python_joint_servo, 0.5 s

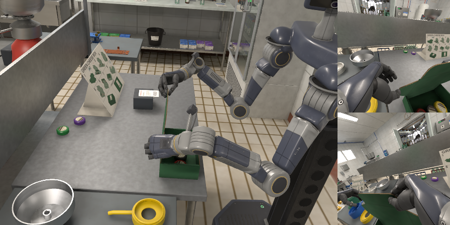R joints -5 28 20 97 53 -75 15, 568 -82 284, 13 90 -42, 98 -6 19, 0, tips 16 38 124, 22 51 126, 4 51 125, -13 49 121, -27 49 109. L joints 34 44 -22 80 58 -83 11, 595 205 226, -3 -66 -75, -100 5 -1, 29, tips 15 -24 124, 21 -69 125, 4 -69 126, -12 -69 122, -27 -71 109. Torso joints 609. Base. Camera 628 972 840, -6 -85 -53, -100 3 6
right.servo_j([-0.096, 0.485, 0.342, 1.701, 0.925, -1.307, 0.268])
right.gripper.move(0.000)
right.move_thumb(0.016, 0.038, 0.124)
right.move_index(0.022, 0.051, 0.126)
right.move_middle(0.004, 0.051, 0.125)
right.move_ring(-0.013, 0.049, 0.121)
right.move_little(-0.027, 0.049, 0.109)
left.servo_j([0.595, 0.773, -0.380, 1.392, 1.012, -1.454, 0.201])
left.gripper.move(0.029)
left.move_thumb(0.015, -0.024, 0.124)
left.move_index(0.021, -0.069, 0.125)
left.move_middle(0.004, -0.069, 0.126)
left.move_ring(-0.012, -0.069, 0.122)
left.move_little(-0.027, -0.071, 0.109)
torso.move(0.609)
base.move(0.000, 0.000, 0.000)

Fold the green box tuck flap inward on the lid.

right.servo_j([-0.137, 0.300, 0.376, 1.723, 1.235, -1.063, -0.218])
right.move_thumb(0.016, 0.055, 0.118)
right.move_index(0.019, 0.038, 0.120)
right.move_middle(0.004, 0.048, 0.124)
right.move_ring(-0.012, 0.047, 0.121)
left.servo_j([0.593, 0.775, -0.380, 1.387, 1.012, -1.452, 0.200])
left.gripper.move(0.030)
left.move_thumb(0.015, -0.025, 0.125)
left.move_index(0.022, -0.069, 0.125)
left.move_ring(-0.012, -0.070, 0.122)
